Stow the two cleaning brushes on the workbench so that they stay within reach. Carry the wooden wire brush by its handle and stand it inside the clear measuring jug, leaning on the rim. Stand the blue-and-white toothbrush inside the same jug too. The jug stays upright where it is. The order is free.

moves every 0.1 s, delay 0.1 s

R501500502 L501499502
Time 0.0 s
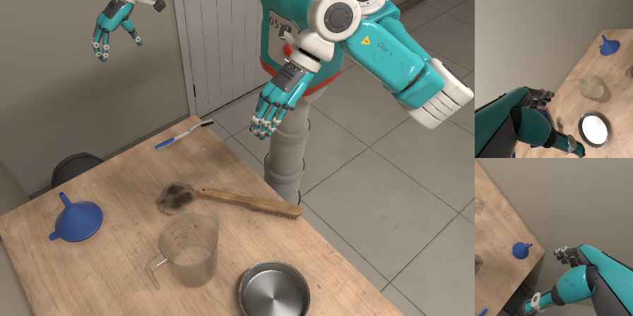C550 R446599402500600500422500437064t510492581i514569582m503570583r492570580l481569568e458591460 L516595352500600500578500563063t510508581i514431582m503430583r492430580l481431568e575587357

hold
Rr500493501l500499501
Ri501500500m501500500r500472496l501484505
Ri502500500r501460481l504464497
Rm501500500r502465465l505459479
Rm501500500r502482467l504472470
Rr501496480l501492475
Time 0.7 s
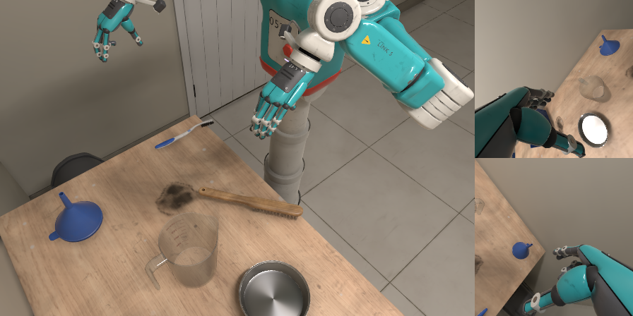C550 R446599402500600500422500437064t510492581i516569582m504570583r493527556l486528559e458591460 L516595352500600500578500563063t510508581i514431582m503430583r492430580l481431568e575587357

Rl500500487
Rl500500497
R500501502l500500499 L500502502
R500507502l500500499e501512496 L500508502e495511499
R501515502e501522494 L501515502e494520498
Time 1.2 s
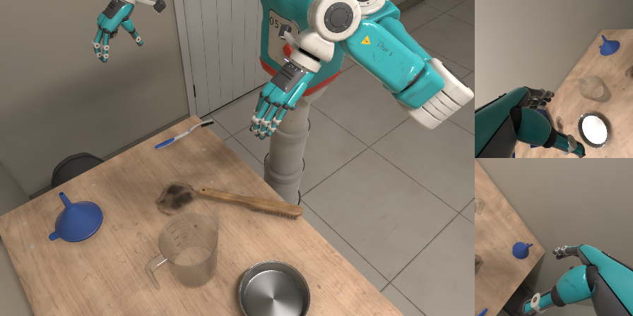C550 R445600402500600500422500437064t510492581i516569582m504570583r494527544l486525541e459593459 L515596352500600500578500563063t510508581i514431582m503430583r492430580l481431568e575589357

R501522501e501529494 L501521501e494527498
R500526501e501531495 L501526501e496529499
R501527502e501531496 L501527501e498528499
R501525502e501529496 L501525502e497526499
R501523502e501527496 L501523502e496526499
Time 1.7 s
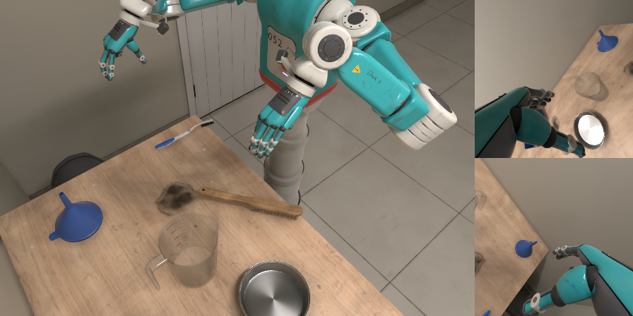C550 R446613402500600500422500437064t510492581i516569582m504570583r494527544l486526540e459609458 L515609351500600500578500563063t510508581i514431582m503430583r492430580l481431568e574603357

R500520502e501524496 L500520502e495523499
R500518502e500522497 L500518502e496520499
R501520502e500523496 L501519502e496522499
R501520502e500525496 L501520502e495525498
R501519502e501525494 L501519502e494525498
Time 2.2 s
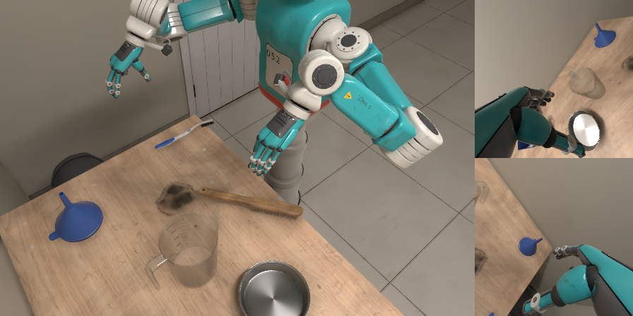C550 R446624402500600500422500437064t510492581i516569582m504570583r494527544l486526540e459622456 L515620352500600500578500563063t510508581i514431582m503430583r492430580l481431568e574615357

R501515502e500522494 L501515502e493523498
R501509502e501515494 L501509502e492517497
Re501507495
hold
hold
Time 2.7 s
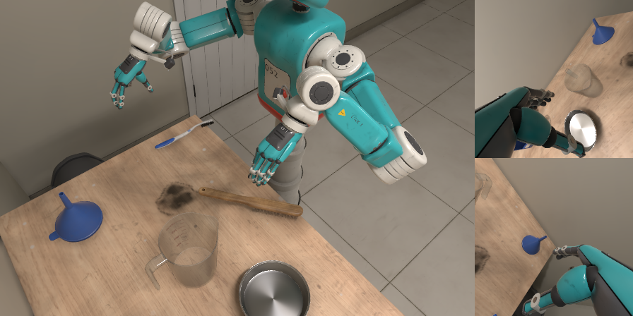C550 R446629402500600500422500437064t510492581i516569582m504570583r494527544l486526540e459628454 L515625352500600500578500563063t510508581i514431582m503430583r492430580l481431568e572621356

hold
hold
R501507509500492500500t500507501i500495501m500494500e498504513
R501515516500484500500t500514501i500486501m500488500e497508527
R501519520500481500500m500488500e498510532
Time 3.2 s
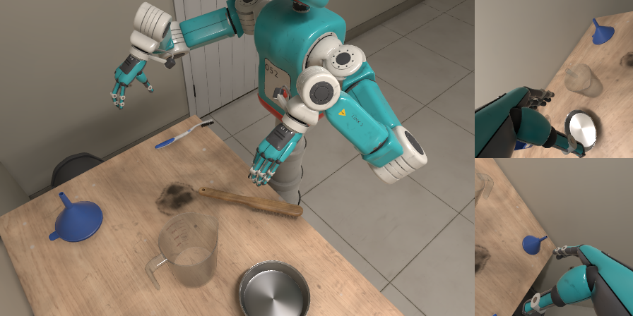C550 R446631404500600501427500431062t510495582i516567583m504567583r494527544l486526540e459630460 L516625351500600500578500563063t510508581i514431582m503430583r492430580l481431568e572621356

R502519519500481500500t500511500i500490500m500488500e501512528
R502520518500481500500t500509500i500491500m500489500
R502520517499482500500t501515498i499493499m500491499r500500499l500500499
R502521516500482500500t500504500i500497500m500496500r499500500
R502522516500481500500t501517496i499491498m500492498r500500499
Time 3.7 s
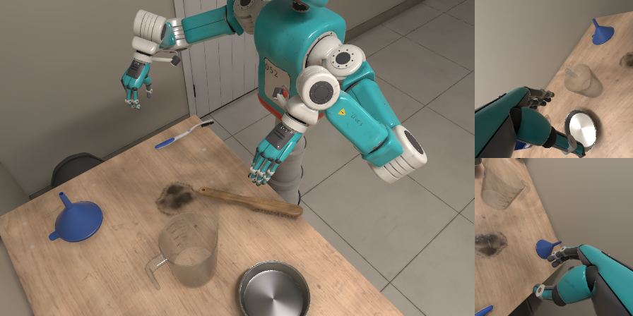C550 R446642413500600500454500411025t510515582i515550583m504549582r494527543l486526539e460636474 L515625352500600500578500563063t510508581i514431582m503430583r492430580l481431568e572621356

R501522515500481500500t499496500i501500500m500500501r500500501e508512518
R501523515500481500500m500501500l500500501
R501524514500481500500i500504501
R502524513500481500500
R502525513500481500500
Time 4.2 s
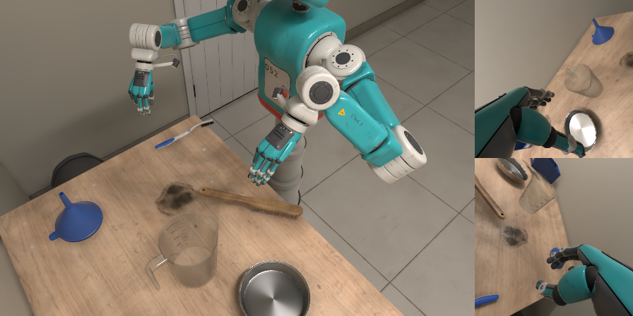C550 R446654420500600500488500401026t509513582i516549583m504549582r493527544l485526540e464640484 L515625352500600500578500563063t510508581i514431582m503430583r492430580l481431568e572622356

R501526512500481500500
R501527512500481500500
R502527511500481500500
R502528510500481500500
R502528510500481500500
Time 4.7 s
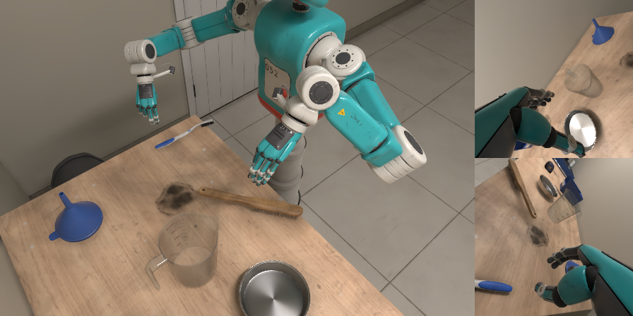C550 R447668426500600500522500403028t509512582i515550583m504549582r493527544l485526540e467644487 L515625352500600500578500563063t510508581i514431582m503430583r492430580l481431568e572622356

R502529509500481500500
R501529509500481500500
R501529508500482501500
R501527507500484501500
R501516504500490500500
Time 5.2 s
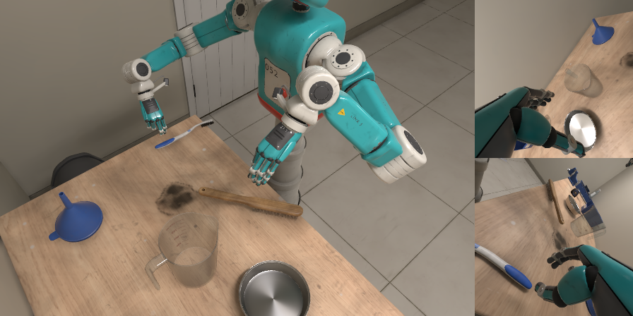C550 R447684430500600499553499415028t509512582i515550583m504549582r493527544l485526540e469648483 L515625352500600500578500563063t510508581i514431582m503430583r492430580l481431568e572622356

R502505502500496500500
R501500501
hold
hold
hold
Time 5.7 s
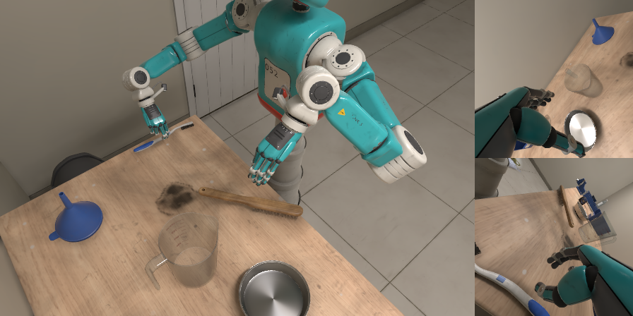C550 R447687430500600500559499419028t509512582i515550583m504549582r493527544l485526540e469648483 L515625352500600500578500563063t510508581i514431582m503430583r492430580l481431568e572622356

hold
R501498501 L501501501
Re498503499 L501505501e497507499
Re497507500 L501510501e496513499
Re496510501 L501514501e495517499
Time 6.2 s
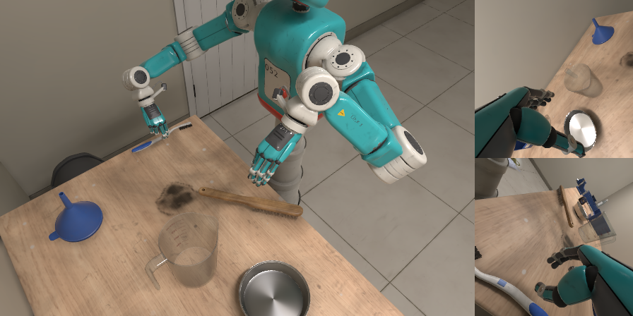C550 R447687430500600500558500419028t509512582i515550583m504549582r493527544l485526540e468649483 L515627352500600500578500563063t510508581i514431582m503430583r492430580l481431568e571624356

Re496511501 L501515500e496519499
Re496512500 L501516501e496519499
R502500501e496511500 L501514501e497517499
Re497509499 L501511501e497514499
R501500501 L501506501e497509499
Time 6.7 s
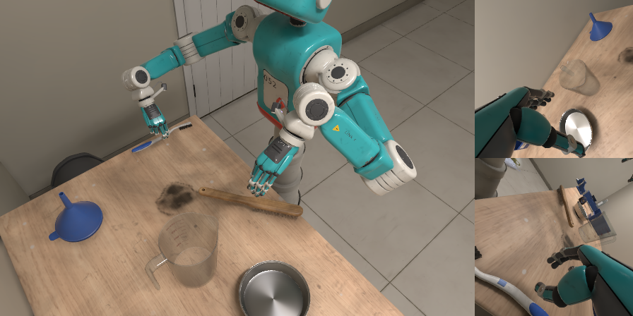C550 R447687430500600500558500419028t509512582i515550583m504549582r493527544l485526540e467655484 L515635352500600500578500563063t510508581i514431582m503430583r492430580l481431568e571633356

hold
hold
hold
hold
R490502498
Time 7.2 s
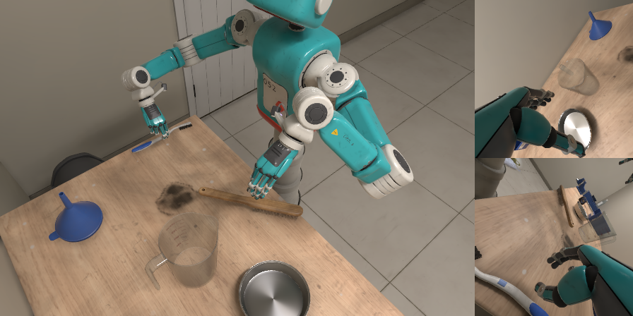C550 R447687430500600500558500419028t509512582i515550583m504549582r493527544l485526540e467655484 L515636352500600500578500563063t510508581i514431582m503430583r492430580l481431568e570633356

R477505496
R469509493500499500500 L501500501
R469512493
R476514495501499501500
R486517498501499501500
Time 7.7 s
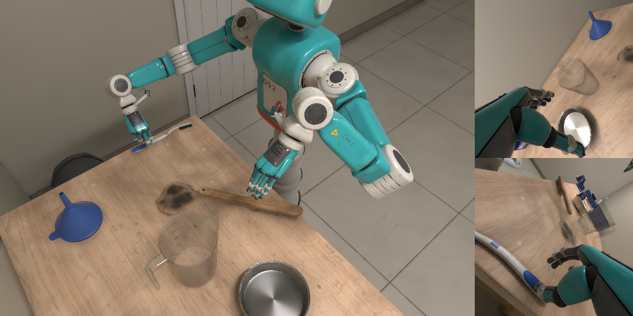C550 R433692427500600500559500420028t509512582i515550583m504549582r493527544l485526540e462653470 L515636352500600500578500563063t510508581i514431582m503430583r492430580l481431568e570633356

R494518500
R500515501
R502509501
hold
hold
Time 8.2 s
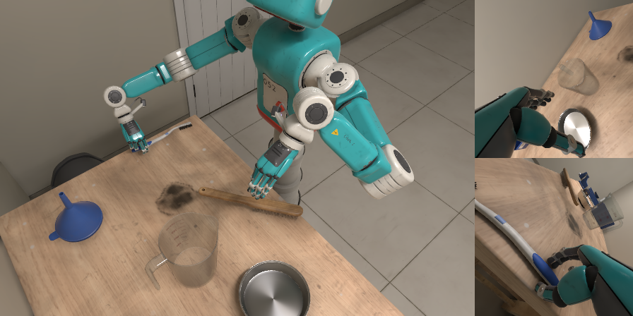C550 R431698427500600500560500420028t509512582i515549583m504549582r493527544l485526540e462653464 L516636352500600500578500563063t510508581i514431582m503430583r492430580l481431568e571633356

hold
Rt501505501i500494500m500496501
hold
Rm500495500
Rt500506500i500492500m500494500
Rt500506500i500493500
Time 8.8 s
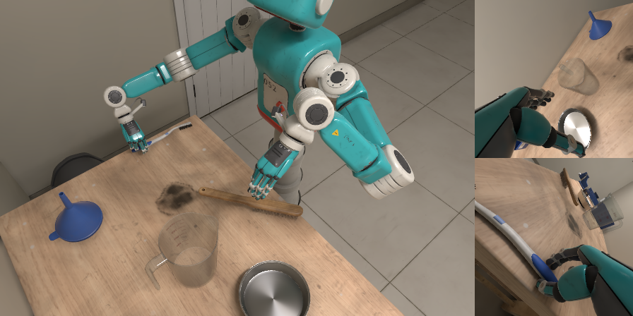C550 R431698426500600500560500420019t510516583i515544583m504546583r493527544l485526540e462653464 L516636352500600500578500563063t510508581i514431582m503430583r492430580l481431568e570633356

Ri500493500m500495500
Rt500505499i500491499m500494499
Rt500506498i500495498m500497498
Rt501513496i499493497m500495498r500500499l501500499
Rt502519493i498491496m499494497r500500498l501500498
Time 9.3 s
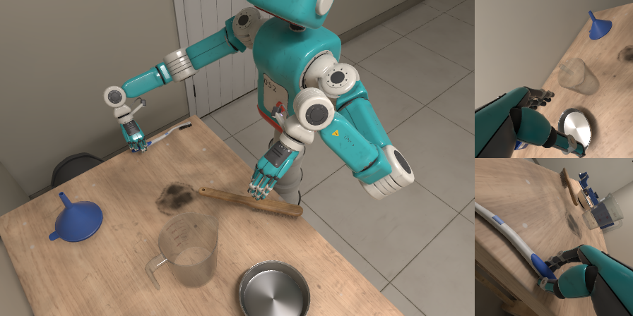C550 R431698426500600500560500420013t510519583i516541584m504541583r493527544l485526540e462653464 L516636352500600500578500563063t510508581i514431582m503430583r492430580l481431568e570633356

R502496502t502519492i498489496m499492496
R502486502t502518493r500500498
R502473500498500502500r500500498l500500498
R504461499495501506500
R506453496492503510500
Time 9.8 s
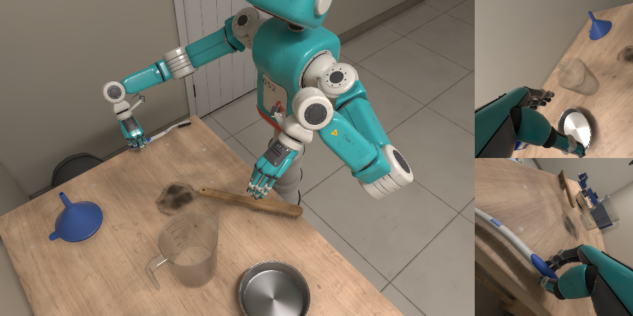C550 R431691426498600498560500420011t510521582i516541583m504541582r494526541l486526537e462652470 L515636352500600500578500563063t510508581i514431582m503430583r492430580l481431568e571633356

R507448493490504513500r500500498l500500498
R509446490489504514500
R510447487489504514500
R511448483489504515500r500500498l500501499
R513449480489504515500
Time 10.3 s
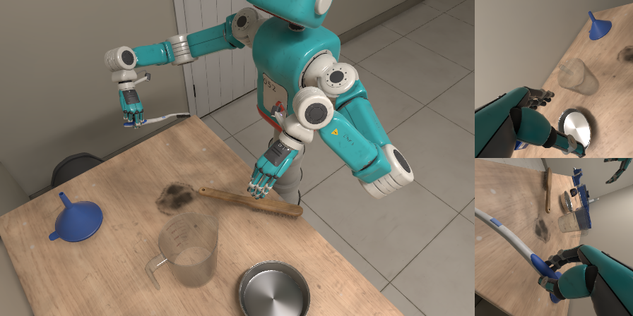C550 R434664420473595482554499416011t510521582i516541583m504541582r494526539l486526535e461649478 L515636352500600500578500563063t510508581i514431582m503430583r492430580l481431568e570633356

R514451477488503515500
R515453474488503514500
R516456471488504514500
R518459468488504515500
R519462465489504515500
